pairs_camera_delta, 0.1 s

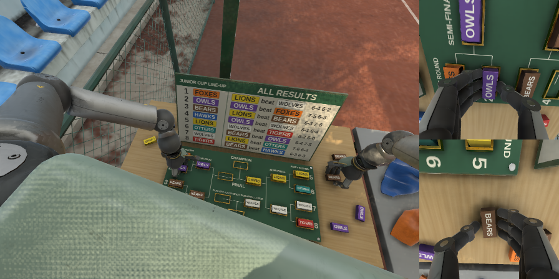R 554 166 796, -1 50 87, 7 -86 50, 32, tips 0 -26 145, 23 23 147, 0 23 147, -23 23 147. L -135 123 809, 0 49 87, -19 85 -49, 21, tips 0 20 145, 23 -19 146, 0 -19 147, -23 -18 147. Base. Head 20 60. Camera 798, 0 -49 -87

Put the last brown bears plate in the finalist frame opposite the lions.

R: position x=-1 y=+1 z=+2 rotation rx=+0.1 ry=+0.0 rz=+0.0 grip=-8 thumb thumb_x=+0 thumb_y=+5 thumb_z=+0 index index_x=+0 index_y=-6 index_z=+0 middle middle_x=+0 middle_y=-5 middle_z=+0 ring ring_x=+0 ring_y=-5 ring_z=+0 | L: position x=+0 y=+1 z=+1 rotation rx=+0.1 ry=+0.1 rz=+0.0 grip=+1 thumb thumb_x=+0 thumb_y=+0 thumb_z=+0 index index_x=+0 index_y=-1 index_z=+0 middle middle_x=+0 middle_y=-1 middle_z=+0 ring ring_x=+0 ring_y=-1 ring_z=+0 | base forward=+0 left=+0 turn_left=+0.0 | head pan=-0.1 tilt=-0.1
